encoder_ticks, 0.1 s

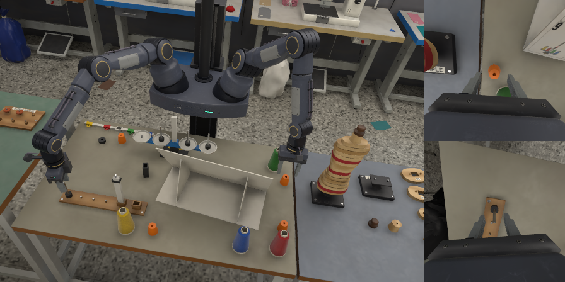R joints 22 70 2 36 -22 68 -119, 639 -421 87, 0 0 -100, -97 -25 0, 42. L joints 23 39 -20 107 4 17 -42, 396 432 69, 13 0 -99, 0 -100 0, 60. Torso joints 569. Base. Camera 1326 177 1099, -71 -6 -70, -14 99 6
2295,2847,2070,2453,1798,2822,699,42,2314,2493,1825,3265,2098,2242,1565,60,569,0,0,2048

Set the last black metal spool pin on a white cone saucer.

2306,2893,2068,2430,1796,2795,695,42,2314,2493,1825,3265,2098,2242,1564,60,569,0,0,2048
